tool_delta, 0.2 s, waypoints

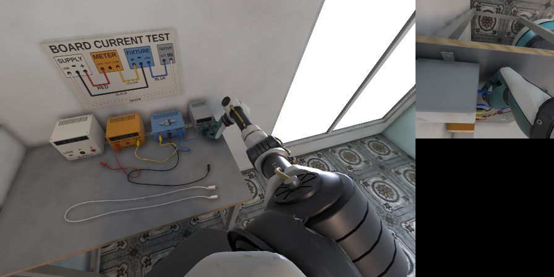R -33 645 629, -97 17 19, 12 96 -27, 0, tips 8 44 122, 15 59 127, 7 45 63, -10 43 56, -22 42 51. Base. Head -40 49. Camera 685, 0 75 66, 100 0 0

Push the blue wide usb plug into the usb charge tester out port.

R502497502502501499500t499499500i500501500m500500501r501499500l500500500
